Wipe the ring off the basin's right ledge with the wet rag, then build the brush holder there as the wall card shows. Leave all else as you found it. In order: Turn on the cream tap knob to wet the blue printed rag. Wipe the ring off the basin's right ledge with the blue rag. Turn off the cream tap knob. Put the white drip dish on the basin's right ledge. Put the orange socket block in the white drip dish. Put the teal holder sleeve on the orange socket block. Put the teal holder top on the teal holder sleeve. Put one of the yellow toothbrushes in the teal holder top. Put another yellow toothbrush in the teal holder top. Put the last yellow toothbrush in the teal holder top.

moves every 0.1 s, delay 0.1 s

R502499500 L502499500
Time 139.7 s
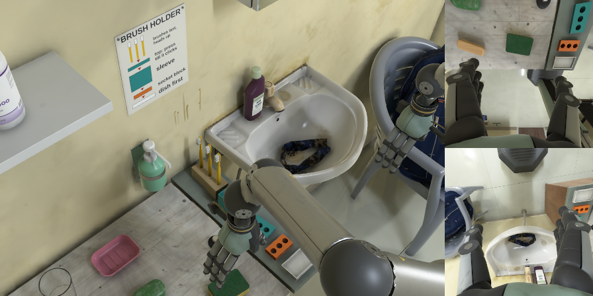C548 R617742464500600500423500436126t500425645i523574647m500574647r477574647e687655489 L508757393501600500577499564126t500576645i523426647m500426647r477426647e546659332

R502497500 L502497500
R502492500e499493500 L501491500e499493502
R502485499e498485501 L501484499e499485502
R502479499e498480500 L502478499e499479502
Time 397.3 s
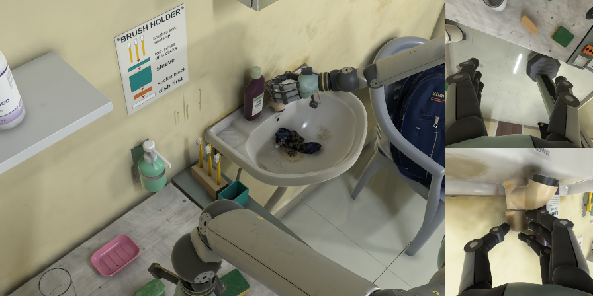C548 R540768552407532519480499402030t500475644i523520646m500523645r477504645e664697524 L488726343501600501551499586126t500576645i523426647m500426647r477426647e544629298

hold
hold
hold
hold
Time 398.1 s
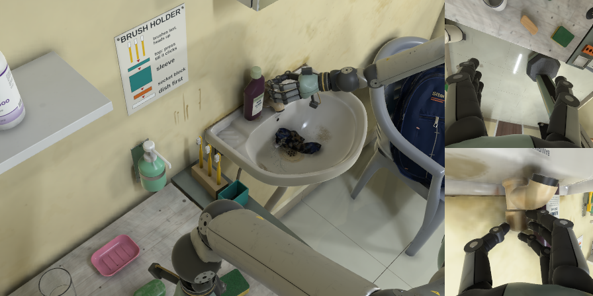C548 R540768552407532519480499402030t500475644i523520646m500523645r477504645e664697524 L488726343501600501551499586126t500576645i523426647m500426647r477426647e544629298

hold
hold
hold
hold
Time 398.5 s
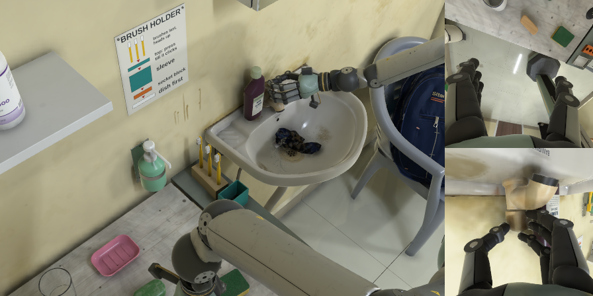C548 R540768552407532519480499402030t500475644i523520646m500523645r477504645e664697524 L488726343501600501551499586126t500576645i523426647m500426647r477426647e544629298

hold
hold
Rt500504500m500498501
hold
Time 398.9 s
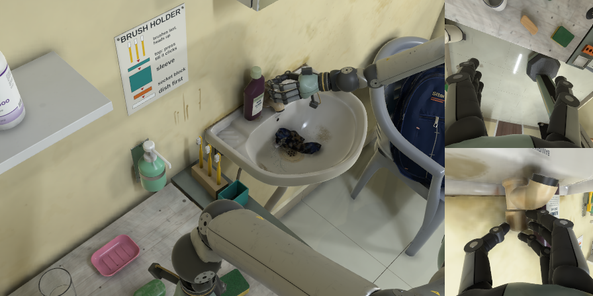C548 R540768552407532519480499402030t500475644i523520646m500523645r477504645e664697524 L488726343501600501551499586126t500576645i523426647m500426647r477426647e544629298

hold
hold
hold
Rt500503499i500498500m500496499
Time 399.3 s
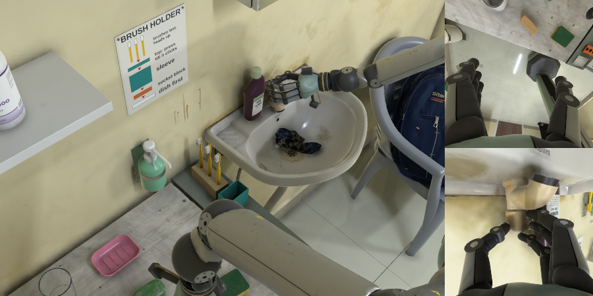C548 R540768552407532519480499402031t500476644i523520646m500524646r477504645e664697524 L488726343501600501551499586126t500576645i523426647m500426647r477426647e544629298

R493497500t500501500i500499500m500498500
R494497500501499500500t500499500i500500499m500500501
R495497500i500501500m500501500r500501500
R497497499501498501500t500499500m500501500
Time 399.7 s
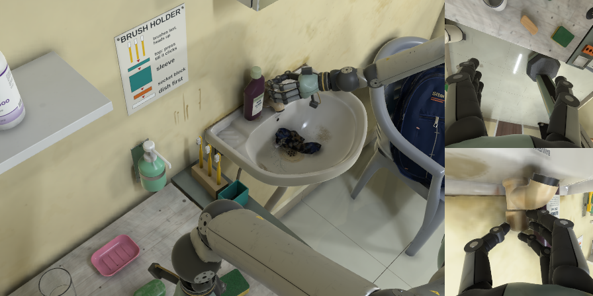C548 R540768552407532518481500402032t500475644i523521646m500525646r477504645e664696524 L488726343501600501551499586126t500576645i523426647m500426647r477426647e544629298

R502497498500497501500t500499500i500501500m500500499r500502500
R510496497500497500500t500499500i500502500m500501500r500503500
R521494495499497498500t500495500i500505500m500505500r500507500e517491500
R530494492497497496500t500494500m500504500r500511501e525487499
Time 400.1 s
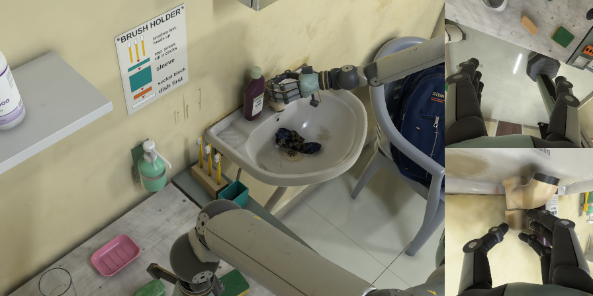C548 R541767552406532515484500401036t500473644i523522646m500526646r477505645e665696525 L488726343501600501551499586126t500576645i523426647m500426647r477426647e544629298

R527496488495500492500t500496501i500504501r500514502e523485499
R522501485493503488500t500499501m500500501r500515502
R516506485491505486500t500501501m500498501r500514501
R512512487491507486500t500502500i500501500m500498500
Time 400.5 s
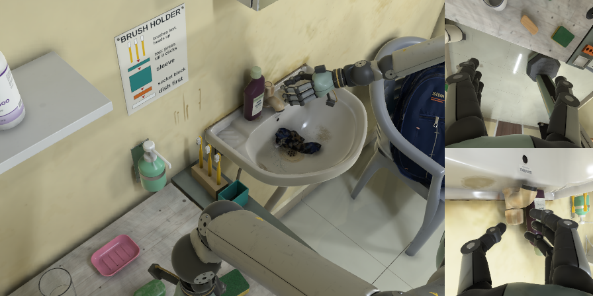C548 R552767547411543512483494402044t500468645i523527647m500530646r477518646e676690524 L488726343501600501551499586126t500576645i523426647m500426647r477426647e545629297

R510517487492507485500
R509518488493507485500t500501500
R509519488493508486500
R509519488493509486500
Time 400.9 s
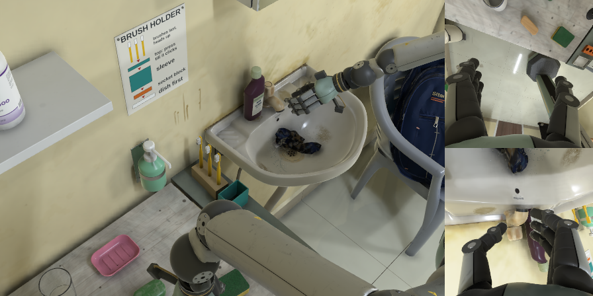C548 R557774542424563515471487405040t500470645i523528647m500528646r477528647e677687524 L488726343501600501551499586126t500576645i523426647m500426647r477426647e544629298

R509520488494509485500
R508520490495509485500
R507521492495510486500
R506521492495511486500
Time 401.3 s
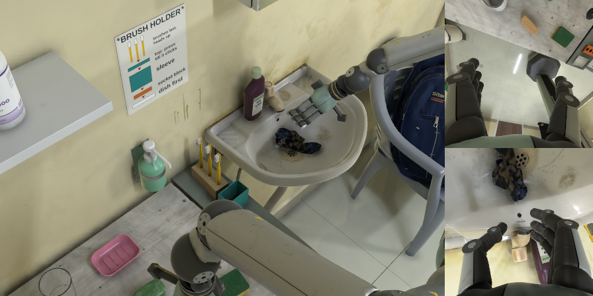C548 R561783537441579517456487411040t500470645i523528647m500528646r477528647e669686525 L488726343501600501551499586126t500576645i523426647m500426647r477426647e544629298

R506522493496511486500
R506522494497510486500e461499499
R505522496497511487500
R504520497498510488500
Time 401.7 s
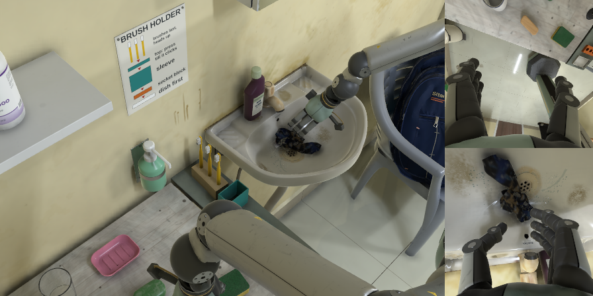C548 R564794535462590520440492420040t500470645i523528647m500528646r477528647e655687525 L488726343501600501551499586126t500576645i523426647m500426647r477426647e544629298

R503515498499507491500
R502508498499505494500
R502504499
R502502499500501499500
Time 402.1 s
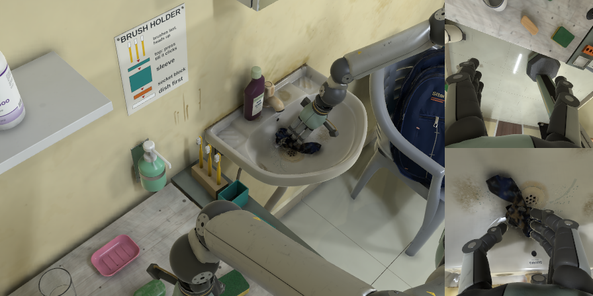C548 R565801534477595521430499428040t500470645i523528647m500528646r477528647e643688524 L488726343501600501551499586126t500576645i523426647m500426647r477426647e544629297

hold
hold
R500499500
hold
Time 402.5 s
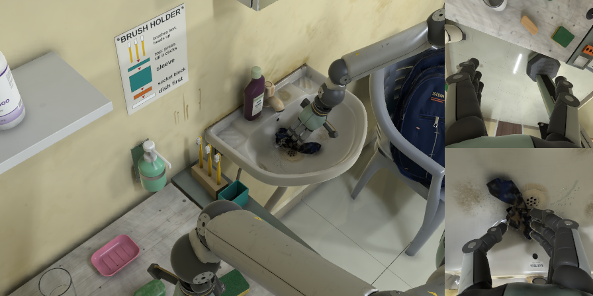C548 R565801534478595521430500429040t500470645i523528647m500528646r477528647e642689523 L488726343501600501551499586126t500576645i523426647m500426647r477426647e544629297

R501499500
hold
hold
hold
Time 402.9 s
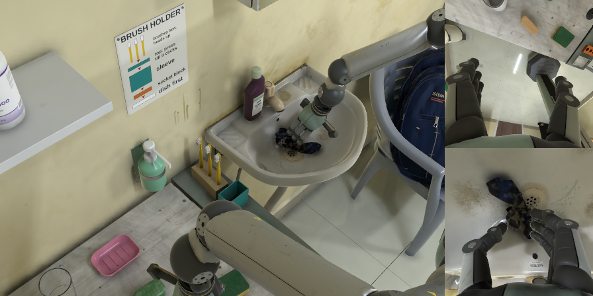C548 R565801534478595521430500429040t500470645i523528647m500528646r477528647e642689523 L488726343501600501551499586126t500576645i523426647m500426647r477426647e544629297

hold
hold
hold
hold
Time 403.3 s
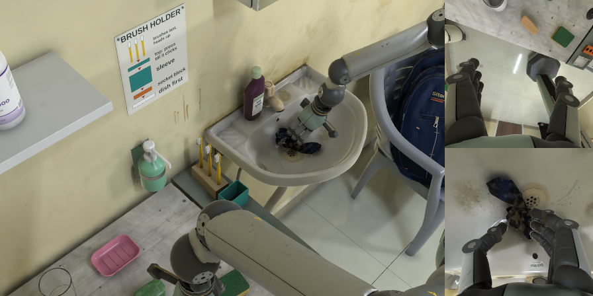C548 R565801534478595521430500429040t500470645i523528647m500528646r477528647e642689524 L488726343501600501551499586126t500576645i523426647m500426647r477426647e544628297

hold
hold
hold
hold
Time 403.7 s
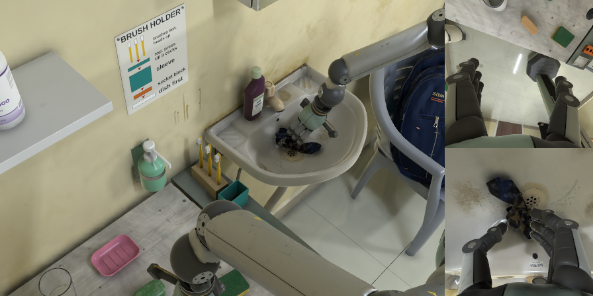C548 R565801534478595521430500429040t500470645i523528647m500528646r477528647e642689524 L488726343501600501551499586126t500576645i523426647m500426647r477426647e544628297

hold
hold
hold
hold
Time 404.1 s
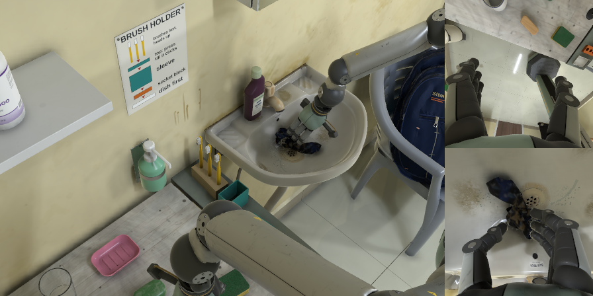C548 R565801534478595521430500429040t500470645i523528647m500528646r477528647e642689523 L488726343501600501551499586126t500576645i523426647m500426647r477426647e544628297

hold
hold
hold
hold
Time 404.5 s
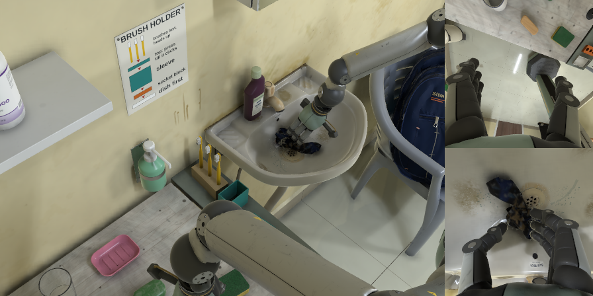C548 R565801534478595521430500429040t500470645i523528647m500528646r477528647e642689523 L488726343501600501551499586126t500576645i523426647m500426647r477426647e544629297

hold
hold
hold
hold
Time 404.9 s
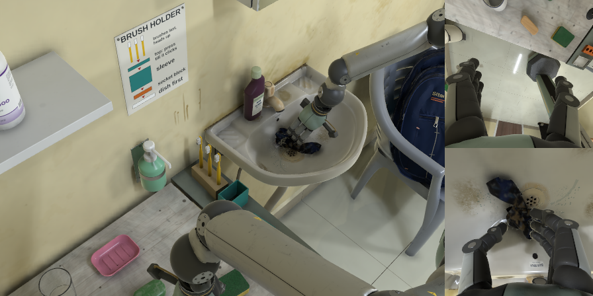C548 R565801534478595521430500429040t500470645i523528647m500528646r477528647e642689524 L488726343501600501551499586126t500576645i523426647m500426647r477426647e544629297

hold
hold
hold
hold
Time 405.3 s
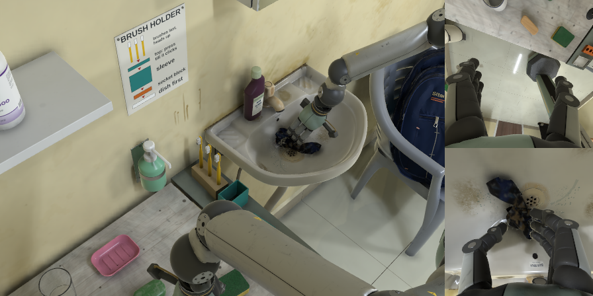C548 R565801534478595521430500429040t500470645i523528647m500528646r477528647e642689524 L488726343501600501551499586126t500576645i523426647m500426647r477426647e544629297

hold
hold
hold
hold
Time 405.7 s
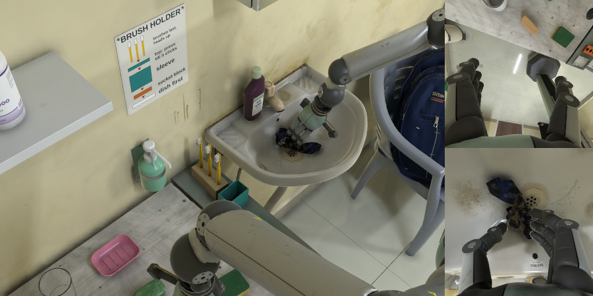C548 R565801534478595521430500429040t500470645i523528647m500528646r477528647e642689524 L488726343501600501551499586126t500576645i523426647m500426647r477426647e544629297

hold
hold
hold
hold
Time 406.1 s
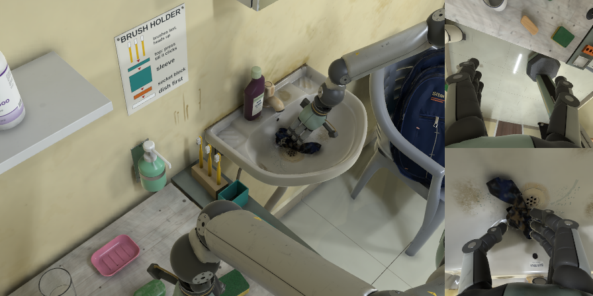C548 R565801534478595521430500429040t500470645i523528647m500528646r477528647e642689524 L488726343501600501551499586126t500576645i523426647m500426647r477426647e544628297

hold
hold
hold
hold
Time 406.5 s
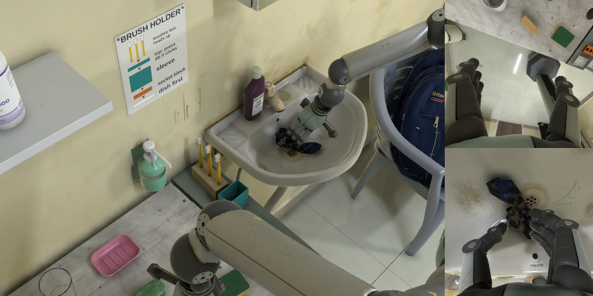C548 R565801534478595521430500429040t500470645i523528647m500528646r477528647e642689524 L488726343501600501551499586126t500576645i523426647m500426647r477426647e544628297

hold
hold
hold
hold
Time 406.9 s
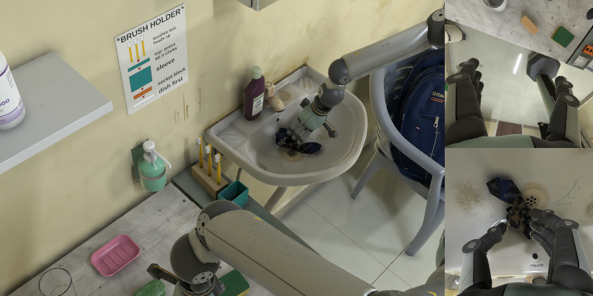C548 R565801534478595521430500429040t500470645i523528647m500528646r477528647e642689524 L488726343501600501551499586126t500576645i523426647m500426647r477426647e544629297

hold
hold
hold
hold
